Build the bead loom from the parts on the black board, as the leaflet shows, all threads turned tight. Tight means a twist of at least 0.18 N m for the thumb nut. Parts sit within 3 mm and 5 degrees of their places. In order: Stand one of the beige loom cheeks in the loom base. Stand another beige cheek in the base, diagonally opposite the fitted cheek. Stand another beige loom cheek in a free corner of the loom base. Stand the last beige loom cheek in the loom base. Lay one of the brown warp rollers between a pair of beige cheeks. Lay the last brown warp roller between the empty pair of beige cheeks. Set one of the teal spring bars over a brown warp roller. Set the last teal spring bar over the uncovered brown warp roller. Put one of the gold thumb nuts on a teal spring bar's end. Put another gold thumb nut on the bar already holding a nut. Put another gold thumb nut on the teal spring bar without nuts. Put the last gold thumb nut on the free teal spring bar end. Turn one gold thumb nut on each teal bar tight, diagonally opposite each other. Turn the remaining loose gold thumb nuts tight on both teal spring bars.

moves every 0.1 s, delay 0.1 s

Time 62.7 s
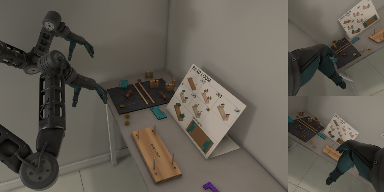C534 R445641449500600500593500537096t515488623i521606624m504606625r487607622e427640363 L418636543501600500407501463096t515512623i521394624m504394625r487393622e341655561

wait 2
Li501500500r500511501
Li502500500m501500500r500542494
Lm502500500r502564467
Li502500500r503552448
Lr503525455
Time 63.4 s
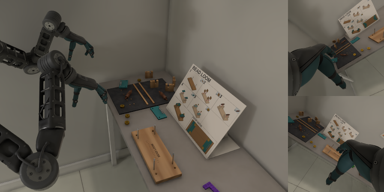C534 R445641449500600500593500537096t515488623i521606624m504606625r487607622e427640363 L418636543501600500407501463096t515512623i523395624m505394625r488436615e341655561

Lr501504475
hold
Lr500499496
hold
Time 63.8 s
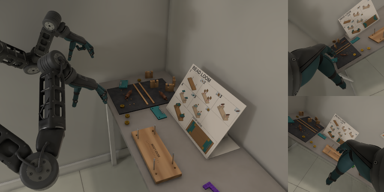C534 R445641449500600500593500537096t515488623i521606624m504606625r487607622e427640363 L418636543501600500407501463096t515512623i524395624m506394625r490460568e341655561

Ri501500500r500489501 Lr500500499
Ri502500500m501500500r500458494
Rm502500500r502436467
Rm502500500r503448447
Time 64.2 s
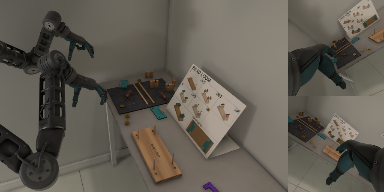C534 R445641449500600500593500537096t515488623i523605624m505606625r488564615e427640363 L418636543501600500407501463096t515512623i524395624m506394625r490460566e341655561

Ri501500500r502476456
Rr501496478
Rr500499493
Rr500500495
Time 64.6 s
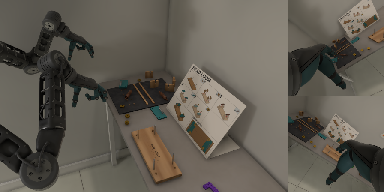C534 R445641449500600500593500537096t515488623i524605624m506606625r490539570e427640363 L418636543501600500407501463096t515512623i524395624m506394625r490460566e341655561

B501500497
B505500488
B510500475
B515500462
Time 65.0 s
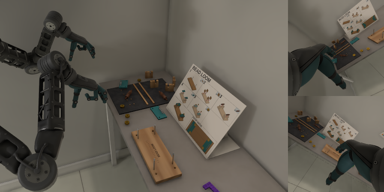C534 R446642447500600500593500535096t515488623i524605624m506606625r490540566e427640362 L421636542501600500406501465096t515512623i524395624m506394625r490460566e343655561

B519501451
B523502441
B527503433
B530504426
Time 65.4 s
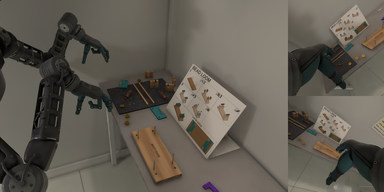C534 R453642434500600500598500521096t515488623i524605624m506606625r490540566e422640352 L442636530501600500402501479096t515512623i524395624m506394625r490460566e366655562

B532506422
B532508420
B531510420
B530512422
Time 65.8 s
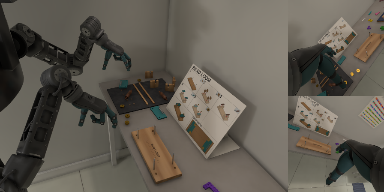C534 R460641413500600500600500499096t515488623i524605624m506606625r490540566e411640341 L470636510501600500400501502096t515512623i524395624m506394625r490460566e402655557

B527513426
B524513432
B520512440
B517510450
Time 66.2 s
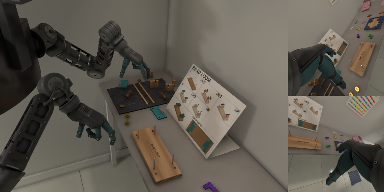C534 R460641395500600500597500476096t515488623i524605624m506606625r490540566e394640335 L492636486500600500403501525096t515512623i524395624m506394625r490460566e441655546

B513508461
B508507473
B503504486
hold
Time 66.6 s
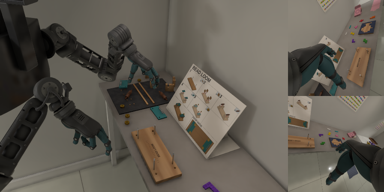C534 R458641389500600500595500467096t515488623i524605624m506606625r490540566e387640335 L499635477500600499406501533096t515512623i524395624m506394625r490460566e453655541

hold
hold
hold
L503493507500497500500t500494501i500509501m500507500e505491508
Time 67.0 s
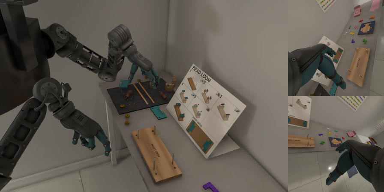C534 R458641388500600500595500467096t515488623i524605624m506606625r490540566e387640335 L499636477501600499406501533096t515512623i524395624m506394625r490460566e453655541

L506490514500493500500t500488501i500515501m500512500e508482520
L513500527500487500500t500487501i500514501m500512500e500477538
L518515538500481500500t500487500i500511500m500512500e488476551
L519523545500478500500t500488500i500511500m500512500e480472557
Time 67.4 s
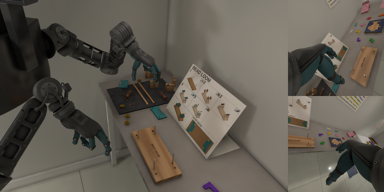C534 R458641388500600500595500467096t515488623i524605624m506606625r490540566e388640335 L503636487500600499401501516074t515498624i524411626m506407625r490460566e452647555

L519524545500478500500t500487500i500510500m500512500e479470553
L520524545500478500500t500487500i500511500m500512500e479478539
L521524545500478500500t500489500i500505500m500511500
L520524544500478500500t500497500i500505500m500505500
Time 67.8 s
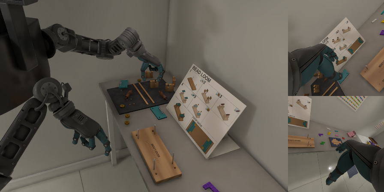C534 R458641388500600500595500467096t515488623i524605624m506606625r490540566e387640335 L512646506500600499401500484045t515483624i524423626m506422625r490460566e443638572

L520524544501478500500t500498500i500503500m500504500
L520523544501478499500m500501500
L520524545501478499500t500491499i499505499m500505499r500500498
L520524545501478500500t500498500i500502500m500502500r500500499
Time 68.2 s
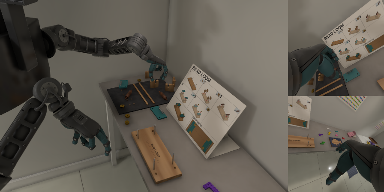C534 R458641388500600500595500467096t515488623i524605624m506606625r490540566e387640335 L519655522501600500410500457041t515482624i524426626m506426625r490460566e439638575

L520524544500478500500t500491499i500505499m500505499r500499498
L520523544500478500500t500503500i500498500m501499500r500500501
L520524544501478500500i500498500e501503498
L520524544501478499500e504502496
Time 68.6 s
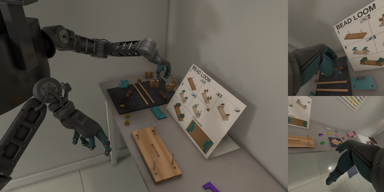C534 R458642388500600500595500467096t515488623i524605624m506606625r490540566e387640335 L528666544500600499431499428035t515478624i523428625m506428625r490460566e437640576

L520523544501478499500
L520523544501478500500
L521524544501478500500
L521524544500478499500
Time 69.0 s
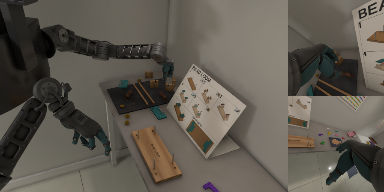C534 R458641388500600500595500467096t515488623i524605624m506606625r490540566e387640335 L537676562500600500457500410038t515480624i524427625m507427625r490460566e441642571

L520524544500478499500
L519525541501480500500
L517525536501482500500
L511522522501489499500
